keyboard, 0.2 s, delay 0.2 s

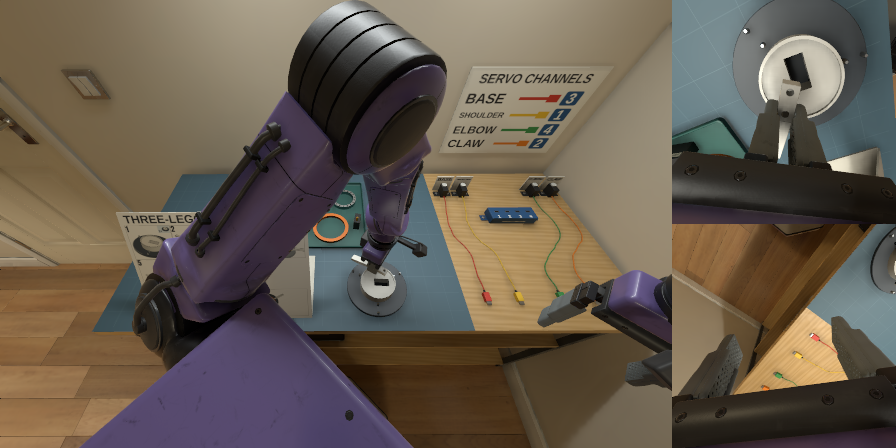R 345 362 79, 0 100 0, -73 0 68, 94. L 105 593 322, 0 100 0, -55 0 -83, 15. Base. Head 43 52. Camera 1478, 0 79 62, 100 0 0

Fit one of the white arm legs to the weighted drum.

L> a37 f5 w14 x15
